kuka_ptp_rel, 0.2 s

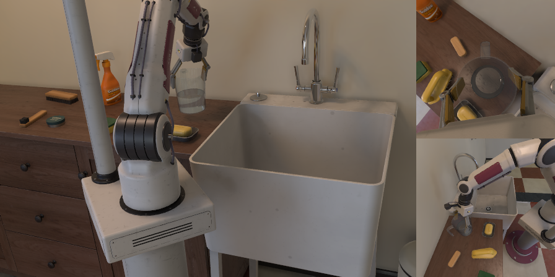R joints -55 37 83 22 44 -54, 344 585 414, -3 41 -91, 100 9 0, 115. Camera -205 -1055 988, 31 85 -43, 92 -38 -8

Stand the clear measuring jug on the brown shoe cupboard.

PTP_REL {A1 -0.21, A2 0.29, A3 0.24, A4 0.14, A5 -0.56, A6 -0.05}
GRIP(85.9)
